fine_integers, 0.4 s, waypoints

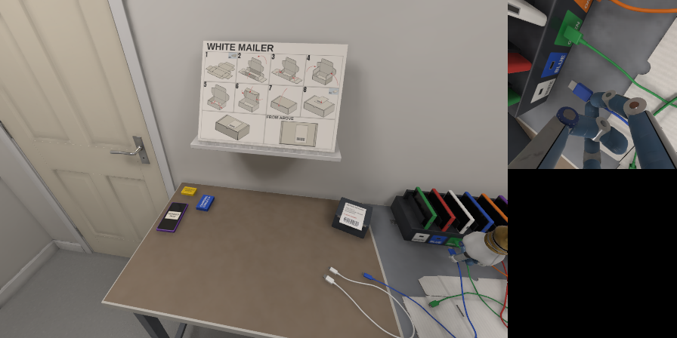R 547 -403 64, 36 0 -93, -93 -1 -36, 11, tips 0 28 99, 6 3 144, -6 3 144. Base. Camera 26 165 720, 79 13 -60, 17 -99 0
54671,-40335,6393,-20281,20124,-3725,1113,0,2750,9920,594,272,14359,-605,277,14363,0,0,0

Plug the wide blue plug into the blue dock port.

55650,-40356,5662,-20258,20146,-3804,948,0,2742,9927,-508,148,13739,508,163,13740,-6,-23,-1
